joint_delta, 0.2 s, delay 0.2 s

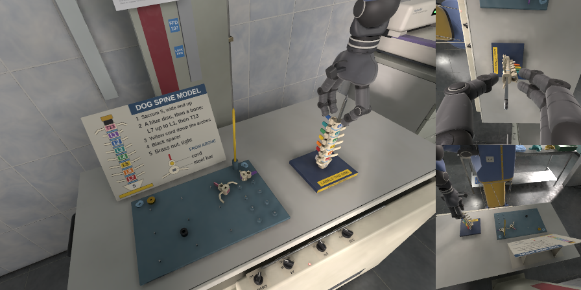R joints 140 52 -130 128 -74 23 165, 590 -326 241, 1 1 -100, 99 -11 0, 39, tips 0 -31 176, 15 30 178, -15 31 178. Torso joints 654. Base. Camera 264 182 616, 69 -28 -67, -44 -89 -9

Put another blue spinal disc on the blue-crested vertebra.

R500463518494510527532499t500500500i500500500m500500500 B500500499
